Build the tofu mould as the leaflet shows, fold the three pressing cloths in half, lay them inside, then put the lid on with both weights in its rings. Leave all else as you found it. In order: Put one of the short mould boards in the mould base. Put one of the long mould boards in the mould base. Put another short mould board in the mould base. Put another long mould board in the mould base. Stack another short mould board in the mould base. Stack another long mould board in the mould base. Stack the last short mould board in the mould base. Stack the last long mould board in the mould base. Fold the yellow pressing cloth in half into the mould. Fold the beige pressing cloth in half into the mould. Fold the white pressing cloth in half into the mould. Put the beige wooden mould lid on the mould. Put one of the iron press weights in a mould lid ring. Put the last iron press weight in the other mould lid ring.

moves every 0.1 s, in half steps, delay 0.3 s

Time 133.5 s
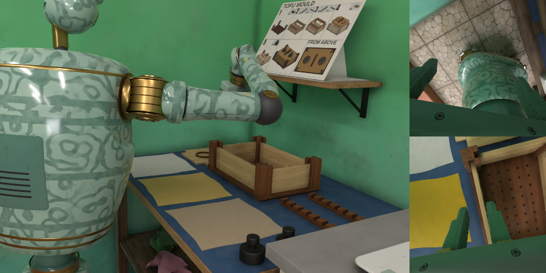C514 R526564593488595530591498542026e541544512 L381646579499600501597501476110e346615519

R500458500e495452497 L498460499e497456501
R500458500e495450497 L498458499498500499500e500456500
R500456500e495448497 L498456499e500456500
R500464500e496450495 L500462500e495456501
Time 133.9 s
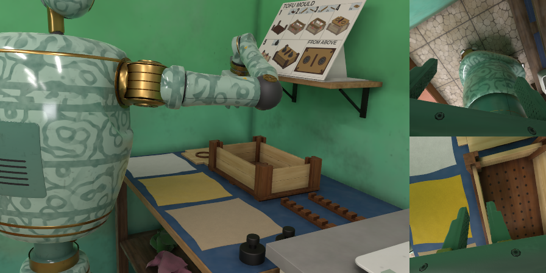C514 R526554593488595530591498543026e539531511 L382636579499600501597501476110e346604519

R500474500499500502500e496458495 L501474498e484458504
Re498474496 L498486499e486474503
L498496499
hold
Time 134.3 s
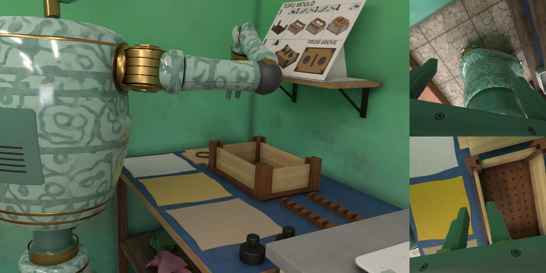C514 R526547593488595530590499543026e539523510 L382628579500600500597500476110e345597519

hold
hold
R498496499 L500496500500502500497
L501494503502508501500
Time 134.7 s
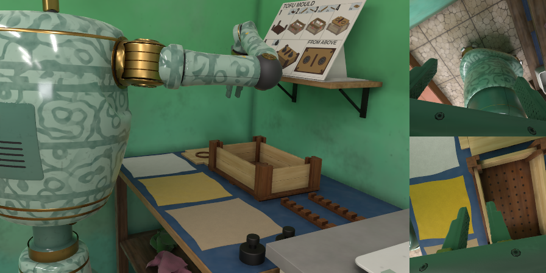C514 R526547594487595529590500543026e538520510 L381628579500600500597500476110e343594520

L503492507503514502496
L506486510503524502500
L509482512505532503495
L510480515507536504500
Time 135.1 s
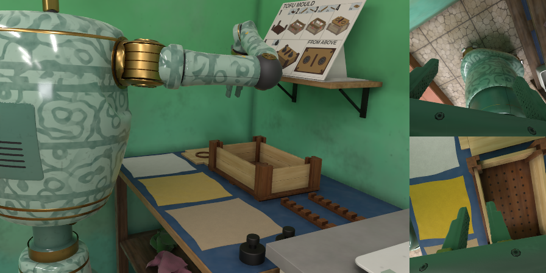C514 R526546594487595529591499543026e538520510 L382627579499600501596501472103e344594520

L510482515507536504495
L511480516505536503500
L510480515505536503495
L510482515505536503500
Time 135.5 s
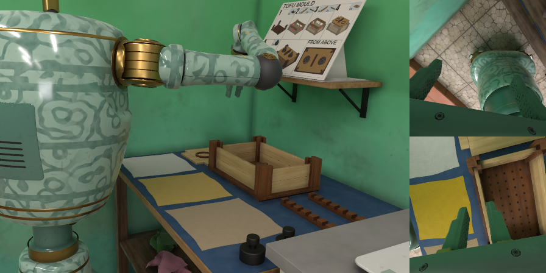C514 R526546594487595529591499543026e538520510 L383624582497600505587505451093e343594524

L510482515507536504495
L511480516508536502500
L510480515506536501495
L511480513505536503500
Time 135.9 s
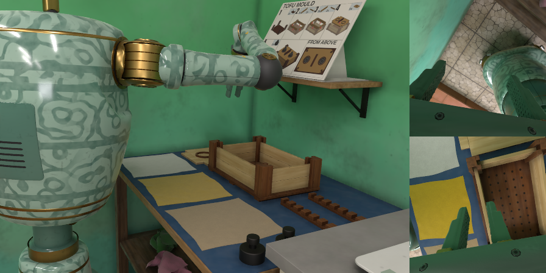C514 R526546594487595529591499543026e538520510 L386619585497599511569510429083e342593530

L511480513505536503496
L511480516507536504500
L511482516505536503495
L511482516505534503500
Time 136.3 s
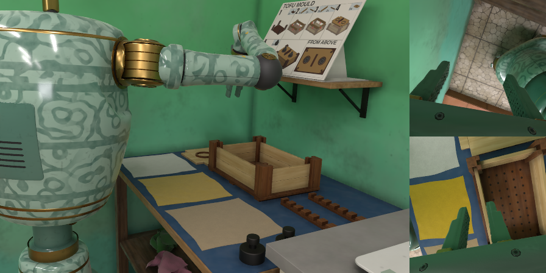C514 R526546594487595529590499543026e538520510 L388616588497599515551514415074e340592534

L512480514506534501495
L512480514508536502500
L511480513507536504495
L511480513507536504500
